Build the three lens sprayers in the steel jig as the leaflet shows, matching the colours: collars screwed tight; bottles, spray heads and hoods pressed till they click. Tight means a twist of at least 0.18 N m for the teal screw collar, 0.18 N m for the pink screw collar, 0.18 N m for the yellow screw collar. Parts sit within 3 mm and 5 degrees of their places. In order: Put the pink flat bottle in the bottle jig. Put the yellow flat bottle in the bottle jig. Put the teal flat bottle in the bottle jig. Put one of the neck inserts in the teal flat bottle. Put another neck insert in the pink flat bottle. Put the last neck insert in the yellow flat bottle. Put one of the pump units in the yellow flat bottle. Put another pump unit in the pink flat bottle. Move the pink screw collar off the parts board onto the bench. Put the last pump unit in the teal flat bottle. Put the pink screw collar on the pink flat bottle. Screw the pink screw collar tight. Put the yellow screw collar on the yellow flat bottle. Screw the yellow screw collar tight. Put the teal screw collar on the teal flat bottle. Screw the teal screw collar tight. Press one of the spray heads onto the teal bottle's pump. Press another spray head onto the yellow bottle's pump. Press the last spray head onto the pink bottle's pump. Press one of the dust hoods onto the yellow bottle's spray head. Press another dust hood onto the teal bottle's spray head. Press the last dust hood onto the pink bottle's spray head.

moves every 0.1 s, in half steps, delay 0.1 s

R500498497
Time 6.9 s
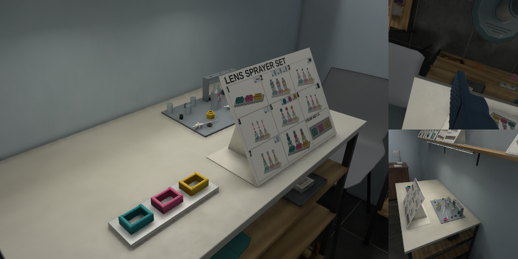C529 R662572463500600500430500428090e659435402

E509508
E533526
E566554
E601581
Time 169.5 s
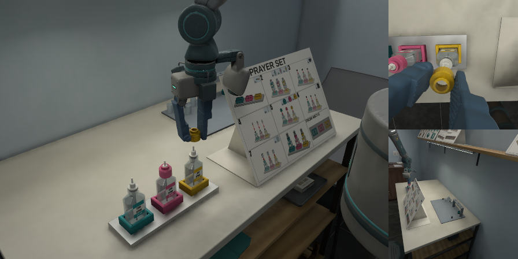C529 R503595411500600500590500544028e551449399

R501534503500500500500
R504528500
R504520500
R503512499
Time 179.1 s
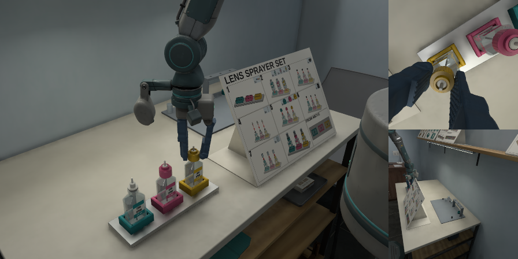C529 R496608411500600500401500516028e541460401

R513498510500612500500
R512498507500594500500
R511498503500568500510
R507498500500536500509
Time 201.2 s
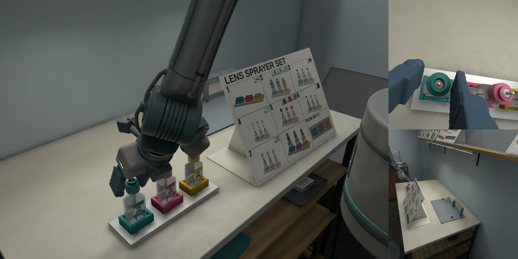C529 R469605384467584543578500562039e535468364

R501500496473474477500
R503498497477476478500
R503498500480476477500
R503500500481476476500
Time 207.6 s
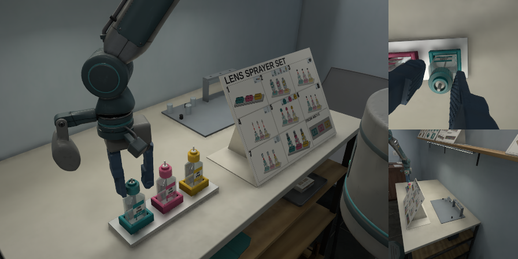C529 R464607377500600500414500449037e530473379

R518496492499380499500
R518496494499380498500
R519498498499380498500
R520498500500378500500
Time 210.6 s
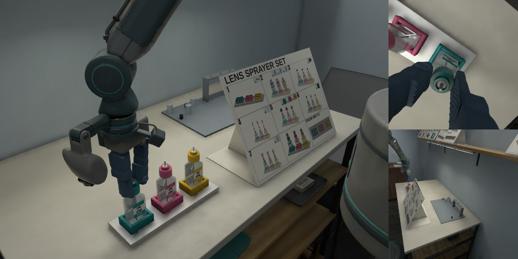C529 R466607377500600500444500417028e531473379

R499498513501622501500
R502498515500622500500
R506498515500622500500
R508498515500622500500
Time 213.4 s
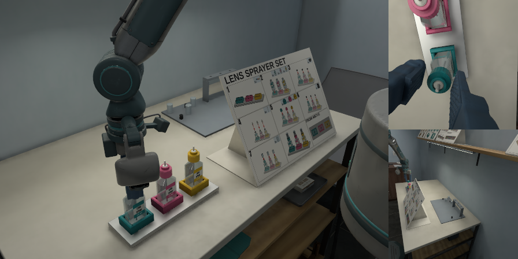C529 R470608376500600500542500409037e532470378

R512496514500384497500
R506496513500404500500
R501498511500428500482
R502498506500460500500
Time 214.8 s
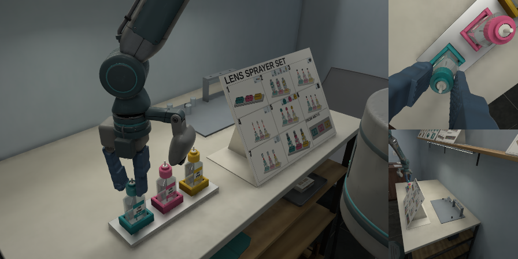C529 R471608378500600500595500468028e532470380

R493496490501618502500
R491496492501620502500
R490496497500622503500
R489496499501622503500
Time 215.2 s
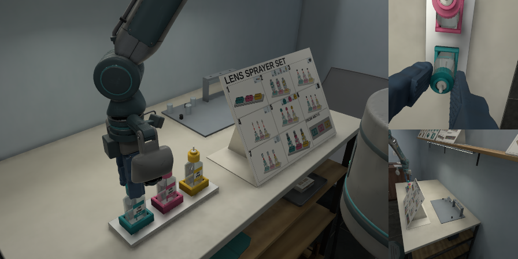C529 R470608376501600500545500411028e531471379

R489496501501622502500
R490496506502620502500
R491496508502620502500
R494496511503620501500
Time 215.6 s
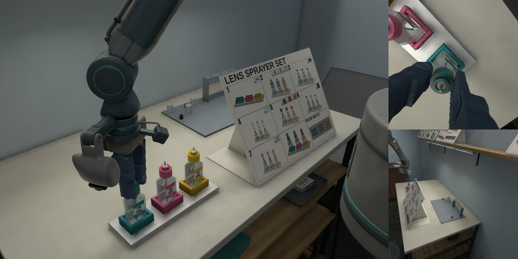C529 R467608376500600499462499407028e531473379

R495496513503622501500
R499496516501622501500
R502496515500622500500
R505496516500620500500
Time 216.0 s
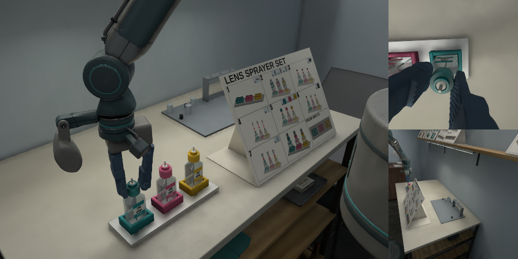C529 R465608378500600500405500468028e530474380

R508496515502620500500
R512496515502616500500
R512496511502598499500
R513496507500574500500
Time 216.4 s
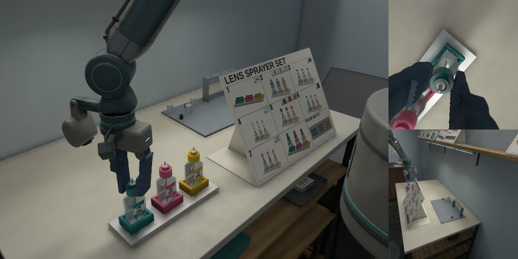C529 R465608381499600500412499548028e530473381

R510496503499542498500
hold
hold
hold
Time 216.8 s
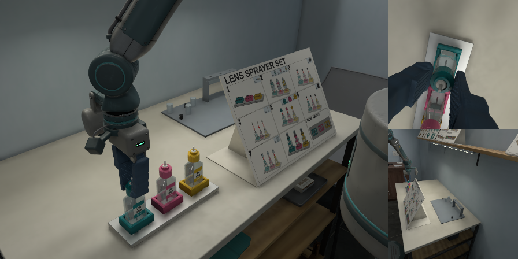C529 R466608382500600500433500575028e530473382

R506494500500510500500
R506494502500520500500
R506494502500526500500
R507496501498526499500
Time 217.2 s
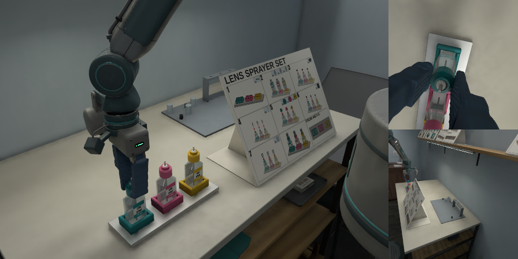C529 R466608382500600500438499578028e530473382

R506496499500518500500
R504494498500508500500
hold
hold
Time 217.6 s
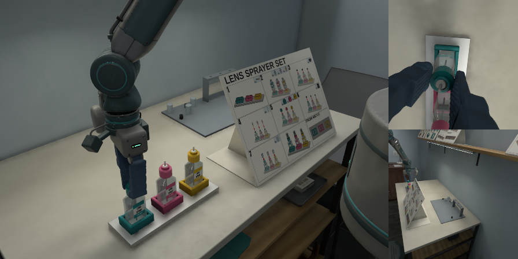C529 R466608383500600501447499585028e530473382

R503494499498500499511
hold
hold
hold
hold
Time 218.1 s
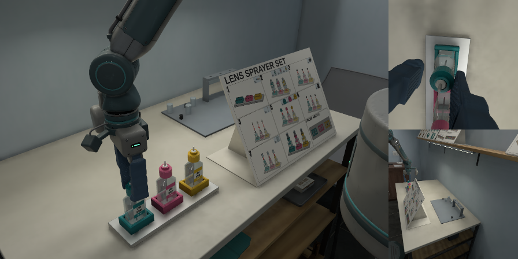C529 R466608383500600500447500585039e530473382

R502496501
R501484503
R501464503
R503442507
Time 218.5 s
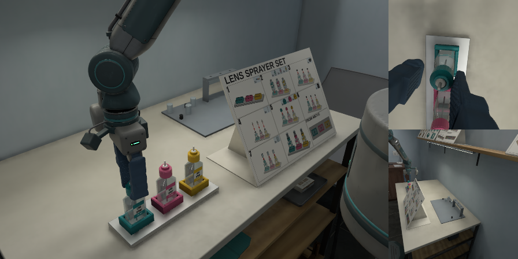C529 R466606383500600500447500585039e531473382

R507428516502500501500
R512440545502500501482
R517474588503500502500
R524506621505502503500
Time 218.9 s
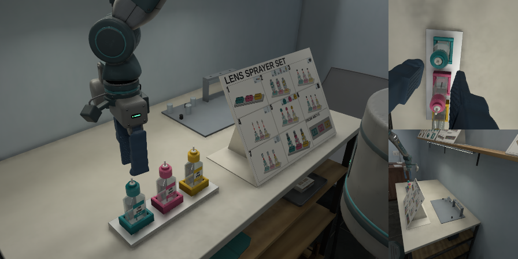C529 R467595389499600501447499585038e536464384

R526518633505502503500
R526518630505500503500
R527520630507500504500
R526520630508500502500
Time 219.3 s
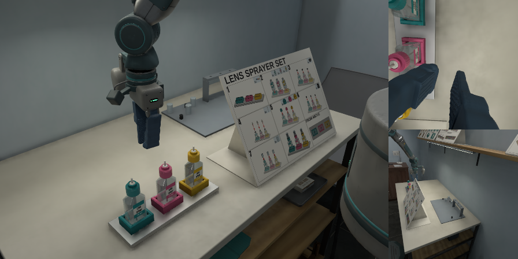C529 R472599415497600504448495585021e537464398

R526520630508500502500
R524520631507500504500
R525520629507500504500
R526518630507500504500
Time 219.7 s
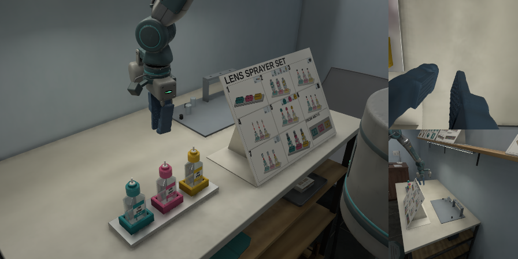C529 R476603442495600508448491585021e539468412

R526520630507500504500
R525520632507500504500
R525520632507502504500
R523520631507502504500
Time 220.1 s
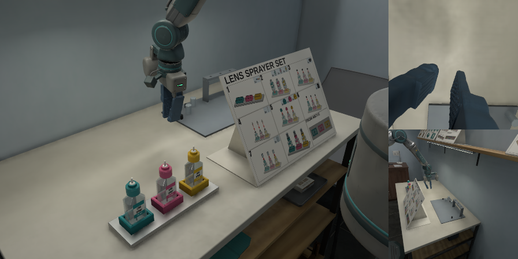C529 R481608468493599511448487585021e542474426

R525520629507500504500
R526520628508500502500
R525518625508500502500
R520516607
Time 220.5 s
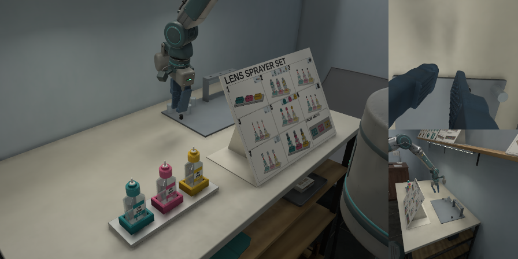C529 R485612495491598515449482584021e546483440

R514512581505500503500
R510506550
R507500527
R503498511
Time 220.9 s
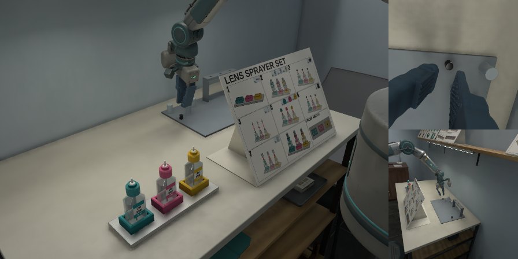C529 R488615510490598517449480584021e549491448

hold
hold
R501498498
hold
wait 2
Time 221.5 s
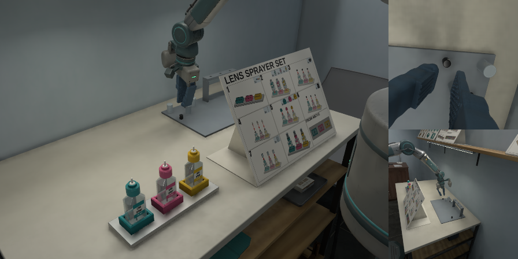C529 R488615511490598518449479584021e549492449

hold
R500496496
hold
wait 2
R496518502
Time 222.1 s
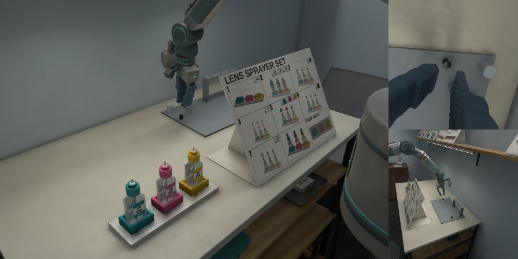C529 R488615511490598518449479584021e549492448

R492538505
R491550504
R493542503
R498538499
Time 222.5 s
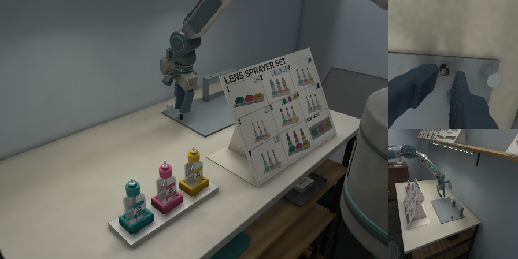C529 R486623512490598517449480584021e548499450

R501534498
R502528497
R501518498
R501508498
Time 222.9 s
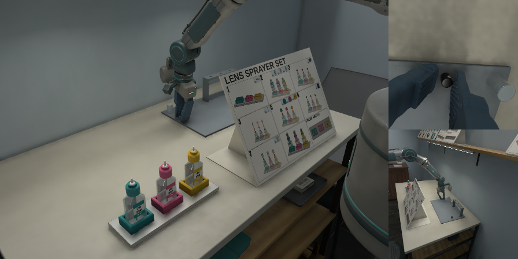C529 R486630512490598517449480584021e547505450

hold
hold
R503496499502500501486
hold
hold
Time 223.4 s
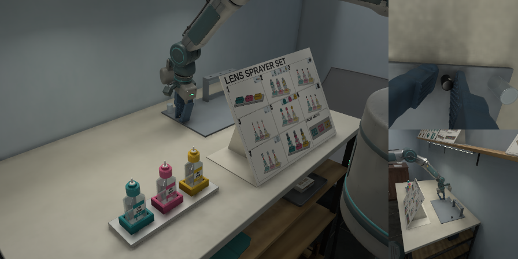C529 R486631512489598518449479584021e546506450

hold
hold
hold
R501474494
